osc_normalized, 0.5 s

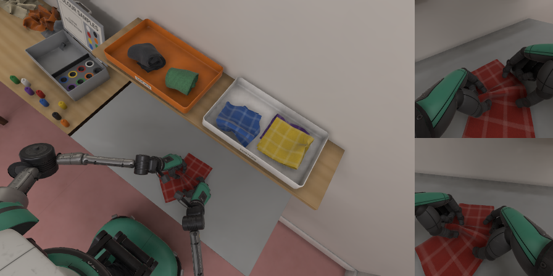R 502 -52 23, 11 53 -84, 98 -19 1, 39, tips 15 9 124, 15 84 126, 6 44 75, -10 40 66, -22 39 59. L 515 16 14, -5 -41 -91, -99 11 1, 8, tips 16 -30 124, 15 -64 125, 6 -43 73, -10 -41 65, -22 -39 59. Base. Camera 322 -132 978, 38 15 -91, 58 -81 11

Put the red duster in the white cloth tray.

[-0.008, -0.002, -0.070, 0.000, 0.000, 0.000, 0.17, 0.000, 0.000, 0.000, 0.000, 0.000, 0.000, 0.000, 0.000, 0.000, 0.000, 0.000, 0.000, 0.000, 0.000, 0.000, 0.000, 0.000, 0.000, 0.000, 0.000, 0.000, 0.81, 0.000, 0.000, 0.000, 0.000, 0.000, 0.000, 0.000, 0.000, 0.000, 0.000, 0.000, 0.000, 0.000, 0.000, 0.000, 0.000, 0.000, 0.000]
